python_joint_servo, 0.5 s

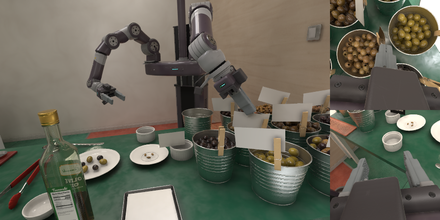R joints 17 51 48 57 -112 -78 24, 467 -100 168, 2 94 -34, 100 -3 -1, 68. L joints 28 69 0 55 136 -57 -88, 509 571 209, -19 57 -80, 98 11 -15, 0. Torso joints 765. Camera 1052 690 376, -75 -60 -29, -61 79 -7
right.servo_j([0.296, 0.897, 0.833, 0.991, -1.957, -1.362, 0.425])
right.gripper.move(0.068)
left.servo_j([0.481, 1.210, 0.006, 0.965, 2.369, -1.000, -1.544])
left.gripper.move(0.000)
torso.move(0.765)

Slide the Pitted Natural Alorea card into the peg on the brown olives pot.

left.servo_j([0.481, 1.209, 0.008, 0.966, 2.362, -0.999, -1.540])
